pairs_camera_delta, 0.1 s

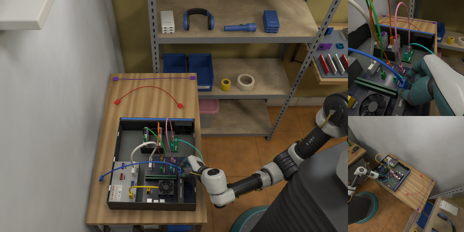R 30 230 1219, -55 47 69, 4 -81 58, 6, tips 14 32 125, 15 62 126, 7 45 63, -10 43 56, -22 42 51. Base. Camera 1215, 0 -59 -81

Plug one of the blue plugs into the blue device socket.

position x=+2 y=+3 z=+4 rotation rx=+0.0 ry=+1.5 rz=-0.5 grip=-6 thumb thumb_x=+2 thumb_y=+18 thumb_z=-6 index index_x=+3 index_y=-18 index_z=-7 middle middle_x=+0 middle_y=+0 middle_z=+0 ring ring_x=+0 ring_y=+0 ring_z=+0 little little_x=+1 little_y=+0 little_z=+0 | base forward=+0 left=+0 turn_left=+0.0
